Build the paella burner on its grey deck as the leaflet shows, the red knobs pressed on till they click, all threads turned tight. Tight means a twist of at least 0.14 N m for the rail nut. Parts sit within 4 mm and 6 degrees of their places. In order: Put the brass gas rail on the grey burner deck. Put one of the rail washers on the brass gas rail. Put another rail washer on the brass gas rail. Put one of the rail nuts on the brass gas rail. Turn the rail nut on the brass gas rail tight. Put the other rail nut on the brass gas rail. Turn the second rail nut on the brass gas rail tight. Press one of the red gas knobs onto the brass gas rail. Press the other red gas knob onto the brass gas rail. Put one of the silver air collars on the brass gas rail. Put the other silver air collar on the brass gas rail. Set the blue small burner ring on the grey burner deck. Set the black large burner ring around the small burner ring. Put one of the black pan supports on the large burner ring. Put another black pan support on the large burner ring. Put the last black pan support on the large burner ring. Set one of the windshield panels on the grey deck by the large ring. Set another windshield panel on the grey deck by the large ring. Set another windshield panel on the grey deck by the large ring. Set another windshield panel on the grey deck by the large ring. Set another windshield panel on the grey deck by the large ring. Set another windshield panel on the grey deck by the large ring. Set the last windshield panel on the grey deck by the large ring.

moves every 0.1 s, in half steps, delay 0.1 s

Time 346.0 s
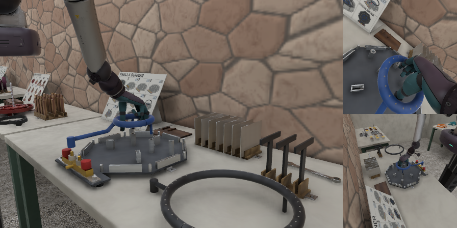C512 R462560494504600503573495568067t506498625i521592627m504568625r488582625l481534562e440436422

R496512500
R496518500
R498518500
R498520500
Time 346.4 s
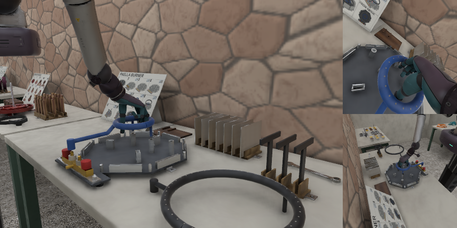C512 R462562494503600503573495568067t506498625i521592627m504568625r488582625l481534562e440438422

R498518500
R498520500
R496516500
hold
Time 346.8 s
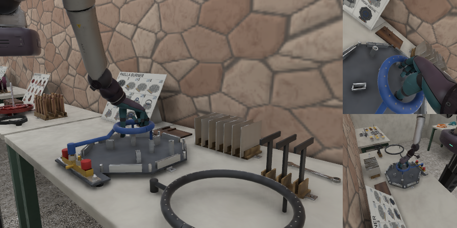C512 R462566494503600503573496568067t506498625i521592627m504568625r488582625l481534562e441442422

hold
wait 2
Rt514497500i501496500r498499498
Rt516497500
Rt516496499r498501499
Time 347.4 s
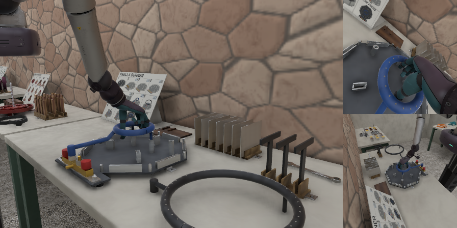C512 R462567494503600503573496568065t507499625i521591627m504568625r488580624l481534562e441443422

Rt509492498i500499500r499504500
Rt501490497i500499500r499504499
Rt496491497i500498500
Rt493494497r499506500
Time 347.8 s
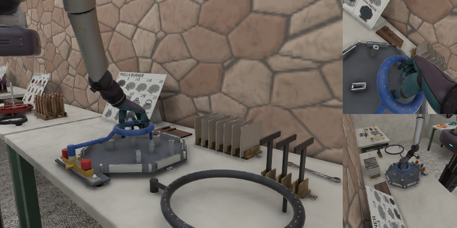C512 R462567494503600503573495568056t516506626i521586627m504568625r488576622l481534562e441443422

hold
Rt500492498
Rt506495499i500499500r500504500
Rt509497498i500498500
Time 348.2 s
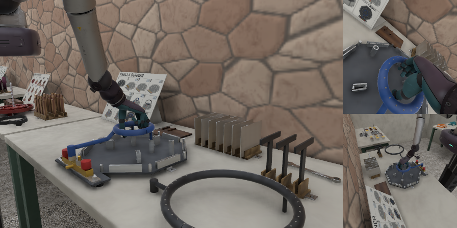C512 R462567494503600503574495568051t512511624i521584627m504568625r488576622l481534562e441443422

Rt511498498r499504500
Rt510499498
Rt507498498r499503500
R498494498500500500500
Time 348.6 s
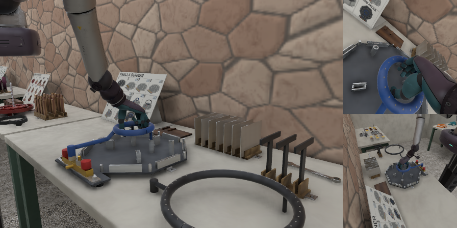C512 R462567494503600503573496568044t520516622i521583627m504568625r488576622l481534562e441443422

R498478498
R498458498
R496434500
R496422500t491501498
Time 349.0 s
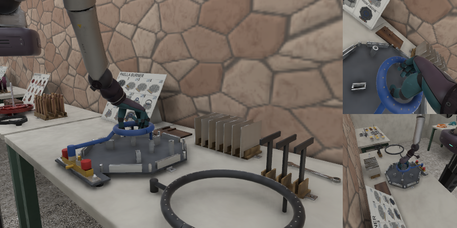C512 R462565494503600503573496568044t523517621i521583627m504568625r488577622l481534562e441441422

R498430500t492504498
R498448500t496503499e486452497
R498468500e489474495
Rt502500500e493488495
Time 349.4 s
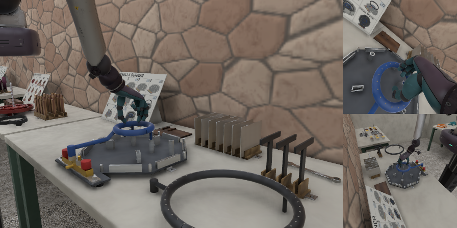C512 R462554494503600503573496568043t517517619i521583627m504568625r488579622l481534562e439430423

hold
hold
hold
Rt500498501i500503500
Rt499487504i500515497m500511501r500504500l500499502
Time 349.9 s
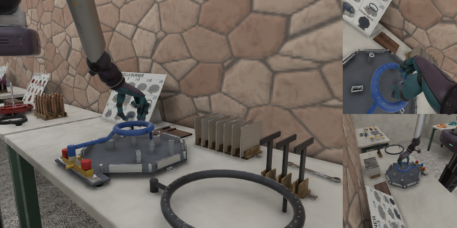C512 R462553494503600503573496568043t519517619i521583627m504568625r488579622l481534562e438428423

Rt496469502i500532490m500533498r500514499l499500515
Rt498456491i500538483m500548490r500534493l493528541
Rt498463485i500526486m501547483r500542485l488569534
Rt497479486i500516489r500531486l488585502
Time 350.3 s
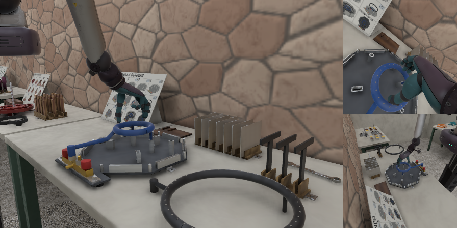C512 R462553494503600503573496568096t516486621i521614618m503600623r488596621l480537584e438428423

Rt499492493m500514491l494560480
Rt500497496r500508495l500522485
Rl501506493
Ri502496505m500496506r499496505l499494507
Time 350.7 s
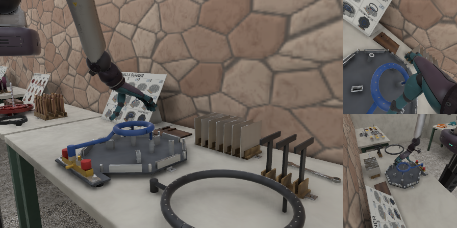C512 R462553494503600503573496568096t514464607i521630607m504630608r488628606l469622587e438428423

Rm500493506r498487507l498496504
Ri502487507m499490505r497487507l497496505
Ri502487507m498491505r496487506l500492507
Ri504487506m498489504r495486505l501493506
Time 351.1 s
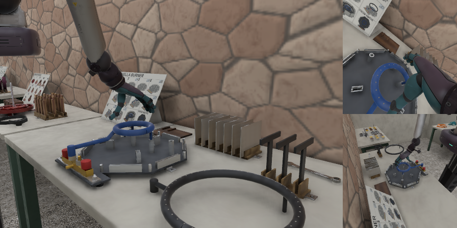C512 R462553494503600503573496568096t515464606i523623613m504623614r485619612l467617593e438428423

Ri503486505m499489504r497486504
Ri502486504m500489503r500486503l502494504
Ri500486503m500490503r501486502l502493505
Ri499486502m500491503r501486501
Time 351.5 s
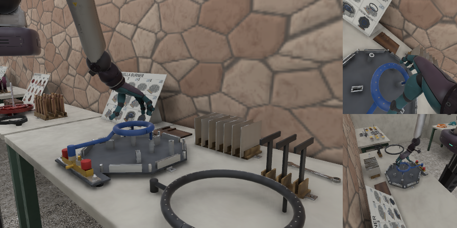C512 R462553494503600503573496568096t515464606i527604620m502609619r482601618l468609599e438428423

Ri498486501m500491503r501487500l502495503
Ri498486500m500491502r502487499l502494503
Ri498487499m501490502r502487499l502494503
Ri499487499m501490502r501487498l502495503
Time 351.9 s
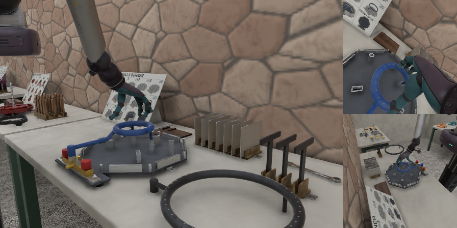C512 R462553494503600503573496568096t515464606i525586622m502597623r484584618l470600605e438428423

Ri499487498m501490502r501487497
Ri499487497m500490501r501488496
R500488498500502500500i499487496m500489500r502488496
R501474494500504500500i499488495m500489499r501489496
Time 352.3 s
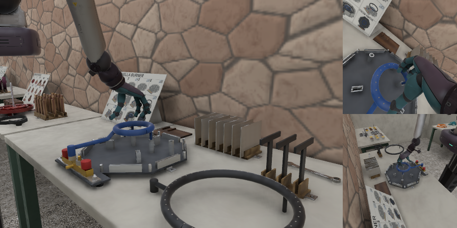C512 R462553494503600503573496568096t515464606i523568620m503584625r486567615l472594608e438428423

R511466475500512502500i499488495m501490499r501490496
R526468445498526504500i499489494m501490499r501491497
R545474409497542506500i499490495m501490499r501492497
R560478379495556507500i499491496m500490499r501492497
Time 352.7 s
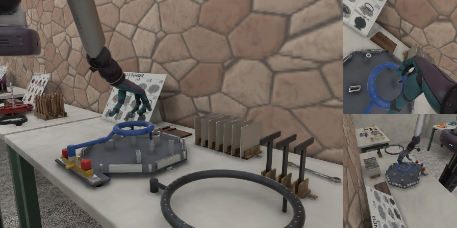C512 R463549491502600503577497564083t515464606i522552613m504571624r488554610l472593608e436424422

R572480358493564509500i499492496m500490498r501492496
R577484347493570511500i499492496m500490497r501492496
R580492343495572511500i499492496m501490497r501492496e489462513
R580502343497572510500i500492496m501491497r501493496e502478520
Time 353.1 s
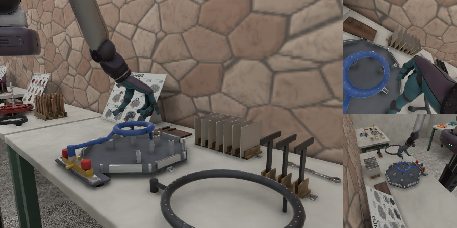C512 R474546470497600500593502536071t515464606i520541608m504557622r489543606l471593608e432416422

R578516343497572512500i499495496m501492497e517496526
R579530345499572512500m500495498e534510539
R577542347499570512500e549530547
R575554352499570510500
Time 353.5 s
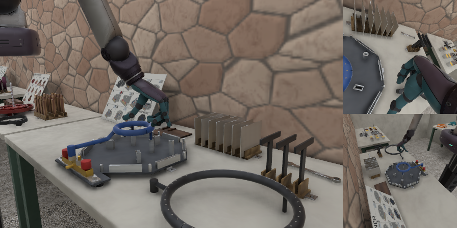C512 R486549445490600501600510497062t515464606i520534603m505547618r490536602l472594608e433414425

R571564354501568510500
R571570354501566510500
R566570364501562508500
R562566383501552506500
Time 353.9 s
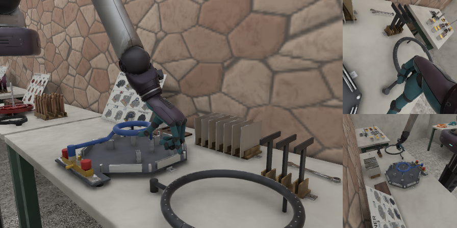C512 R497559422485599507591517461061t515464606i519534602m505546618r490536602l472594608e444423435

R548560417500538504500
R529558451500524502500
R514548478
R503530494
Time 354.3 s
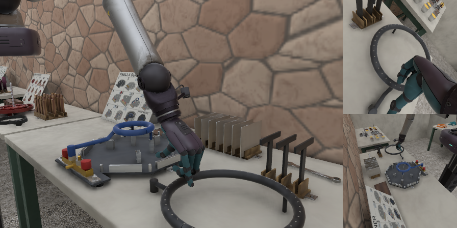C512 R506570406484598513578520441061t515464606i519534602m505546618r490536602l472594608e453441448

hold
R498502500
hold
hold
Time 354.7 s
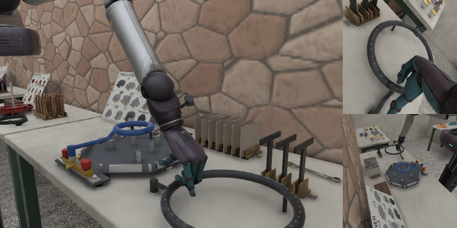C512 R507574405484598513576520439061t515464606i519534602m505546618r490536602l472594608e454446449

hold
R496510500
R496522500
R494540503
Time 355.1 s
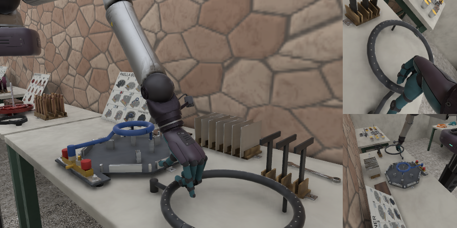C512 R507575405484598512576520439061t515464606i519534602m505546618r490536602l472594608e454447449

R496548502
R496550502
R492546505i500501503r500500501
R481542512500500500500i501504506r500501504
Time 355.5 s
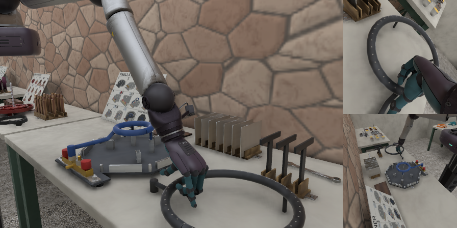C512 R507581405484598512576520439060t515464606i519531598m505546618r490535600l472594608e454453449

R480522516i501503505r500500502
R476504521i500501501r500500499
R472498523i500499499
R472496525r500500499
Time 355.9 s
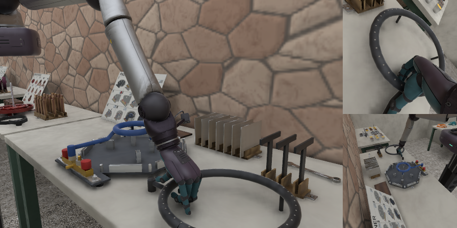C512 R504586407485598512576520439062t515464606i520534604m505546618r490536602l472594608e453456448

R474496523i500499499
R480496516
hold
hold
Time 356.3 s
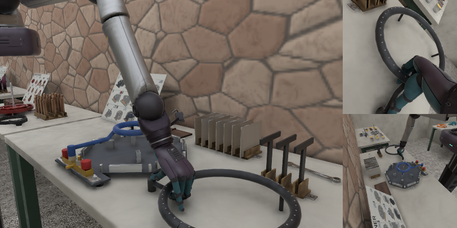C512 R501586410485598512576520439061t515464606i520533603m505546618r490536602l472594608e453452446

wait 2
R498496502
R498494502498500498500
hold
R498494500498500496500
hold
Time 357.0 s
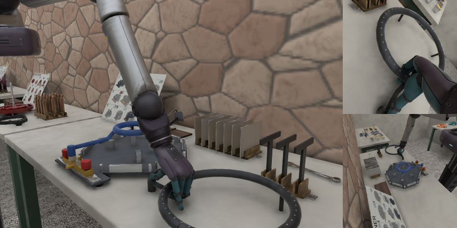C512 R500586411485598512577519439061t515464606i520533603m505546618r490536602l472594608e453451445

R496494500498500496500
Ri499500499
R496494502498500496500
R498494500i499499498
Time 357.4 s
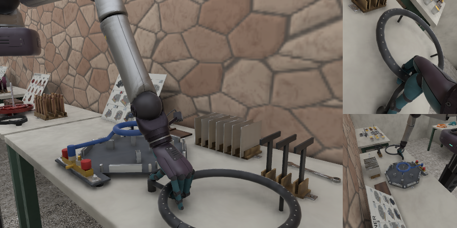C512 R500586411487599511577517438061t515464606i520534603m505546618r490536602l472594608e452451444

R498494500498500496500
R498492500i501498498
R498492500498500496500
R498492502498500496500i501497499
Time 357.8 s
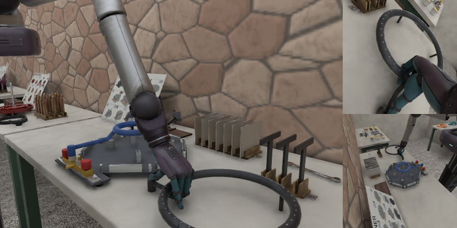C512 R500585411488599509577515438061t515464606i519534602m505546618r490536602l472594608e452450442

hold
R496492500498500496500
hold
R496492500498498496500i499498498
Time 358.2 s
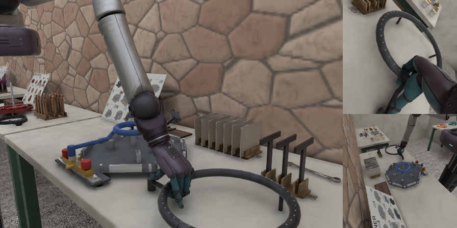C512 R501585411489599508577514438061t515463605i520533603m505546618r490536602l472594608e451450441

R498492502496498496500
Ri499499497
R498492502498500496500i499499496
R498492502498500496500
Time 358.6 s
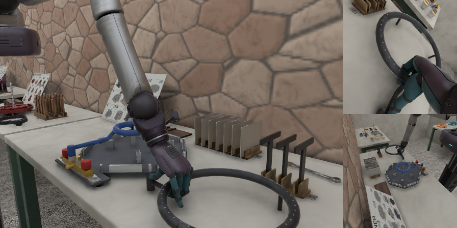C512 R500585411490599507578512438062t515463605i519533603m505546618r490536602l472594608e450449439

R498492500497500494500
hold
R498490500495500494500
R498478500i501499501
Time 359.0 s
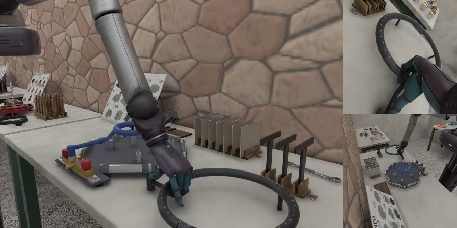C512 R500585411492599507578511438063t515463605i519534602m505546618r490536602l472594608e450449437

R498466500i501498501r500499499
R500460500i501496500r500498498
R500460500i501494497r500497496
R498466500i500492492r500497495
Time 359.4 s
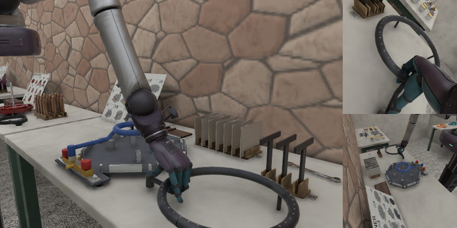C512 R500581411493600506578510438063t514463605i520536606m505546618r490536603l472594608e449446437

R500476500496500496500i499491491
R500484500495500494500
hold
hold
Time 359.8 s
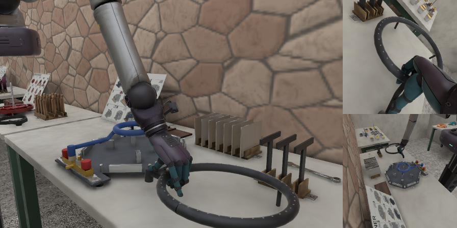C512 R500578411492600506578509438062t515463605i520533605m505546618r490534599l472594608e449443438

hold
R498478500
R498460500
R498430500495500494500
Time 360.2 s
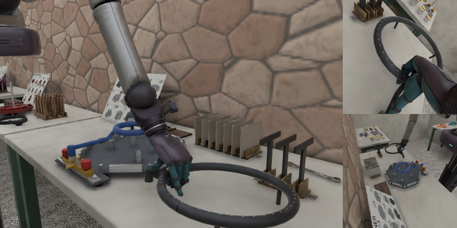C512 R500578411493600505578509438062t514463605i520533605m505546618r490534599l472594608e449442437

R496406502495498494500
R491382509497494494500
R486366516498490496500
R472362525498480496500e448374487
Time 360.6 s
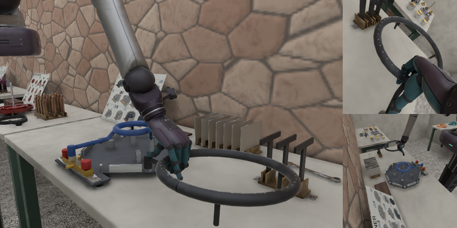C512 R500566411494600505579508439062t515463605i520533605m505546618r490534599l472594608e447431438

R461364534498472496500e433378475
R448380546500462496500e416392448
R441398554500456496500e407410437
R436420561500452496500e406432429
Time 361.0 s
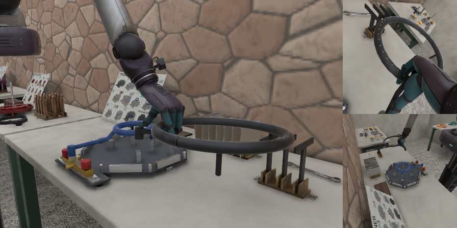C512 R495546415493600504586508449062t515463605i520533604m505546618r490534599l472594608e439411435

R434436563499450494500
R434448563501450494500
R434456563501450494500
R434464563504450496500
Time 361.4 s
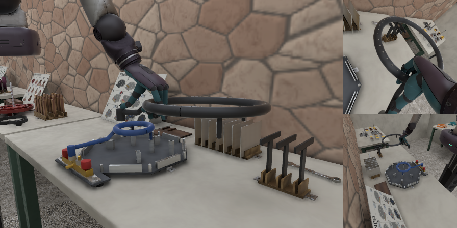C512 R485535425493600503596508473062t514463605i520533604m505546618r490534599l472594608e425401425

R434472563504450496500
R434478563504450496500
R434482563504450496500
R434488563504450496500
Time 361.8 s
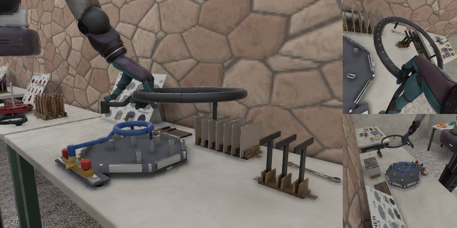C512 R475532434492600503600508500062t515463605i520533604m505546618r490534599l472594608e414399418

R432494563504450496500
R432500563504450496500
R432506563504450498500
R432512563504450498500
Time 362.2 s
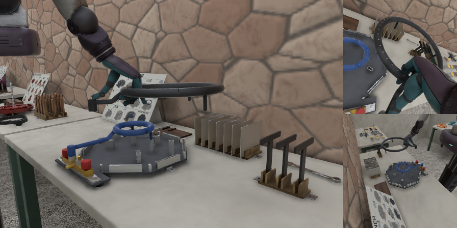C512 R465531444491600501596508527062t515463605i520533604m505546618r490534599l472594608e407400411

R434516563504450498500
R434520563504452498500
R434524563506452497500
R436536561506454497500
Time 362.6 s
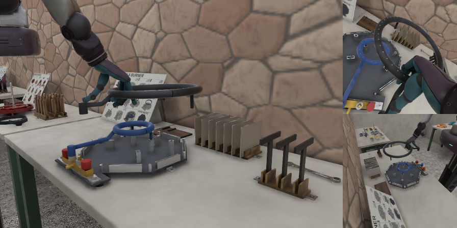C512 R455534453490600500585509552062t515463605i520533604m505546618r490534599l472594608e404405406

R440550558506456497500
R449572550504462500500
R458592541504470500500
R473602527504480498500
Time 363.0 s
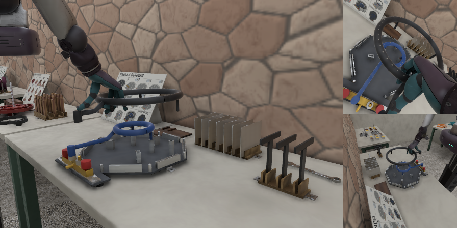C512 R445542462489599499570508571062t515463605i520533604m505546618r490534599l472594608e408414403

R482600518504488498500
R489582509
R492560505
R494534503
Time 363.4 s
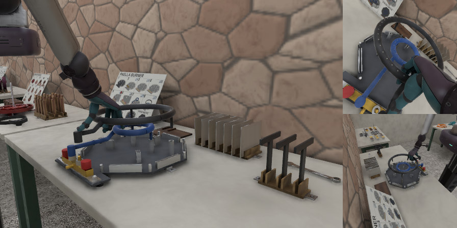C512 R442558466489599498563509577062t515463605i520533604m505546618r490534599l472594608e416429401

hold
R498502502
R498496502
R498494502506500497500
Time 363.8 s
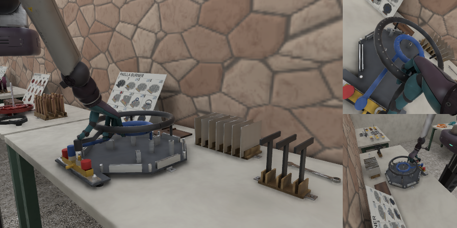C512 R442564466489599498563509577062t515463605i520533604m505546618r490534599l472594608e417434401

hold
R498494502508500497500
hold
hold
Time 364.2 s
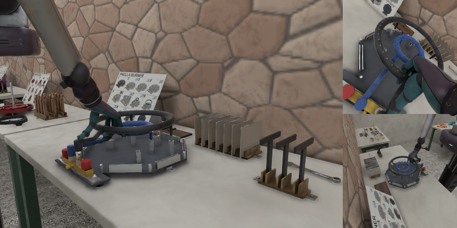C512 R442564466488599499563508577062t515463605i520533604m505546618r490534599l472594608e416435400

hold
R498496502506498497500
R498500502
R498502502
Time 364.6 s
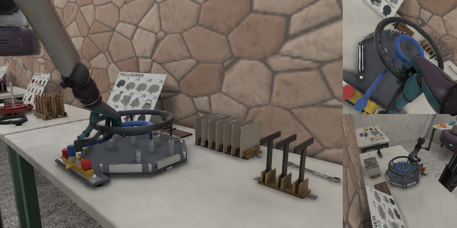C512 R442564466488599500563507578062t515463605i520533604m505546618r490534599l472594608e415436399

R498504502506498497500
R498504502
R498504502
R498500502506500497500
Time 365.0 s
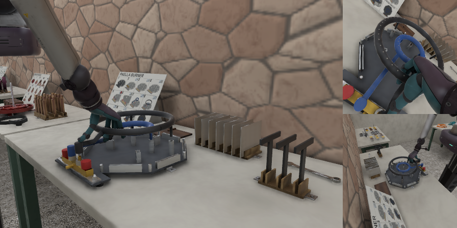C512 R442565466488599501562507578062t515462605i520533604m505546618r490534599l472594608e414439398

hold
hold
hold
R498496502502500498500
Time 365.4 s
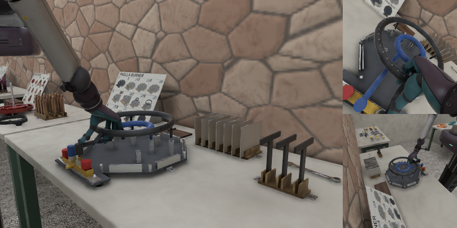C512 R442566466488599502562506578062t515462605i520533604m505546618r490534599l472594608e413440397

R498498502
R498500502
R498504502
R496506502
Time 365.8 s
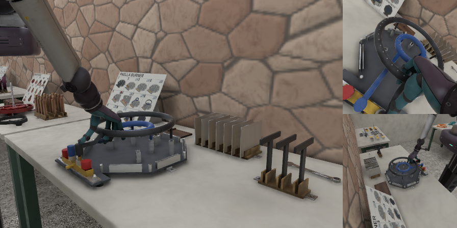C512 R442566466487599501562507578062t515463605i520533604m505546618r490534599l472594608e414440397

R496508502
R496508502
R498506502
R498508502500498500500
